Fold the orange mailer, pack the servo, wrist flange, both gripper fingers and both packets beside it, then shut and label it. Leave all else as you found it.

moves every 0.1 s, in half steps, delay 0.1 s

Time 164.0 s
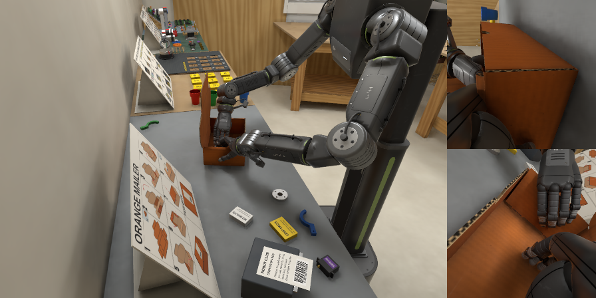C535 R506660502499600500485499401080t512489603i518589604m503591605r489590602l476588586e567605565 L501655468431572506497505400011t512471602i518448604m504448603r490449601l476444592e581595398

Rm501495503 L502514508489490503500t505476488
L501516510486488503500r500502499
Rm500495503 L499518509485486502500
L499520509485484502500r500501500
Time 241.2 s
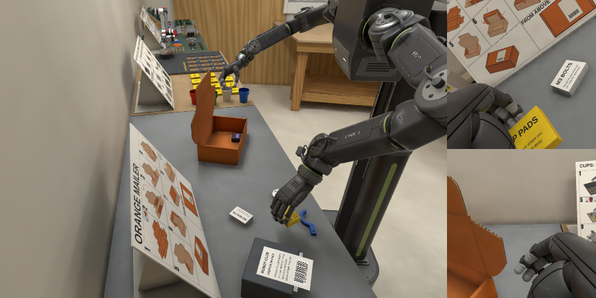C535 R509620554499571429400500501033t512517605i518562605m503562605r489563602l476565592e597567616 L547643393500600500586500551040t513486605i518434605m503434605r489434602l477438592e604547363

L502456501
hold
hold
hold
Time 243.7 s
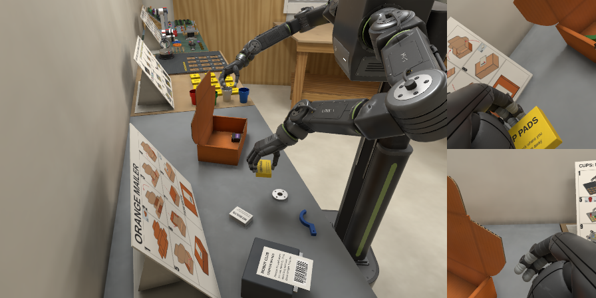C535 R509620555499571429400500502033t512517605i518562605m503562605r489563602l476565592e597567616 L534632427498600497599502490040t512487604i518434605m504434605r489434603l477438592e590553366

L472498581499544502500
L472498581499544502500
L471498583499544502500
L471498583499544502500
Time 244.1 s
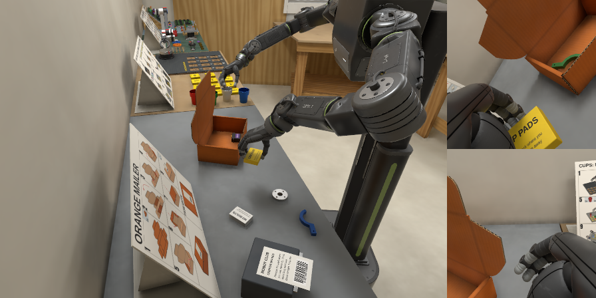C535 R509620555499571429400500502033t512517605i518562605m503562605r489563602l476565592e597567616 L528631442496600497593502463040t512487604i518434605m504434605r489434603l477438592e578556371

L471498583501544503500
R503498499 L472498581501544503500e431500547
L472498581499544502500e428494552
L470498580498544503500e427488559
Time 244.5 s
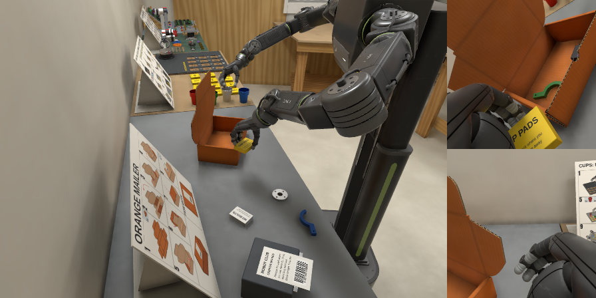C535 R509620555499571429400500502033t512517605i518562605m503562605r489563602l476565592e597567616 L522632457494600497579503439040t512487604i518434605m504434605r489434603l477438592e565558378

L469498582498544503500t501482496i499510498e429486562
L472498581499544502500e430478570
L472498581499544502500e431470575
L472498581499544502500
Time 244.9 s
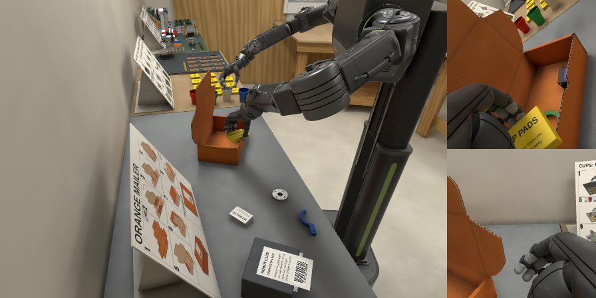C535 R509620555499571429400500502033t512517605i518562605m503562605r489563602l476565592e597567616 L516632472492600498559503419040t513487604i518435605m504434605r489434603l477438592e552555389

L472498581499544502500
L472496581499544502500
L471496578499542502500e443440617
Re497502498 L470496576498540503500e457454612
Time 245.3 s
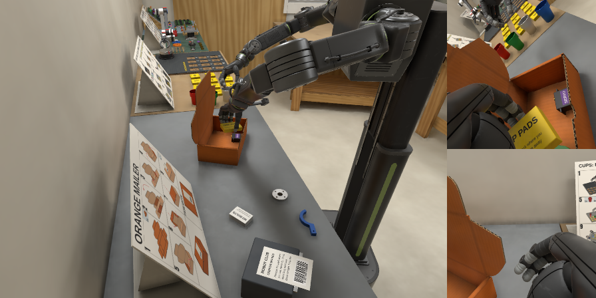C535 R509620555499571429400500502033t512517605i518562605m503562605r489563602l476565592e597567616 L511632487492600499534502406040t513487604i517434605m504434605r489434603l477438592e540548406

L468496576498538503500e474506580
L469496577498540503500e487556555
L473498579499544502500e494582552
L475500576500544500500e498580562
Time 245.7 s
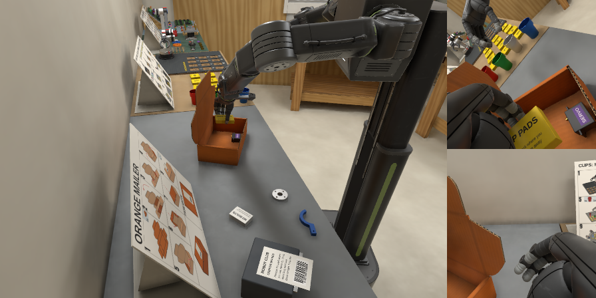C535 R509620555499571429400500502033t512517605i518562605m503562605r489563602l476565592e597567616 L505632501490599499510500400040t513487604i517434605m504434605r489434603l477438592e534546422

L484526558502534501500e503576560
L494562529e508574545
L500588507
L504594498
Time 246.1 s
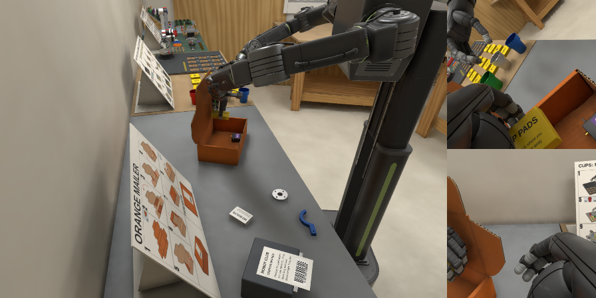C535 R509620555499571429400500502033t512517605i518562605m503562605r489563602l476565592e597566616 L501636513490600501488500401040t513487604i517434605m504434605r489434603l477438592e535560432

L503588495
L502582497
L502566497
L504550498t501484497i500509499m500504499
